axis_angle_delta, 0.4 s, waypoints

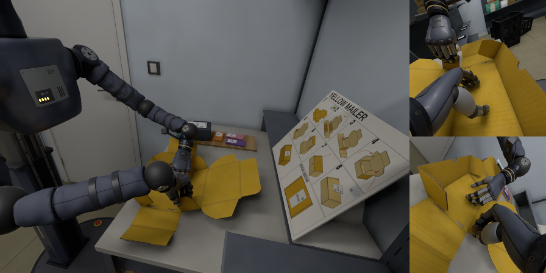R 581 -64 59, 21 4 -98, -16 99 0, 0, tips 15 40 124, 21 54 125, 4 53 125, -13 51 123, -28 51 110. L 503 70 20, -28 -16 -95, -27 96 -8, 60, tips 18 -9 124, 21 -83 126, 4 -84 125, -12 -85 121, -27 -83 111. Base. Camera 746 -518 564, -16 87 -47, 98 21 4

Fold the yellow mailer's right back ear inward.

right position: -1.2 -0.1 -0.7; rotation: 0.05 0.93 -0.36 0.2; thumb: 0.1 1.2 -0.4; index: 0.0 -0.6 -0.2; middle: 0.0 -0.3 -0.1; ring: 0.0 -0.4 -0.2; little: 0.0 -0.1 -0.1
left position: -0.2 0.1 -1.1; rotation: -0.58 0.76 0.30 0.6; gripper: 5.8; thumb: -0.3 -0.2 0.0; index: 0.0 0.0 0.0; middle: 0.0 0.1 0.0; ring: 0.0 0.1 0.1; little: -0.1 -0.4 -0.1
base: 0.0 0.0 0.0
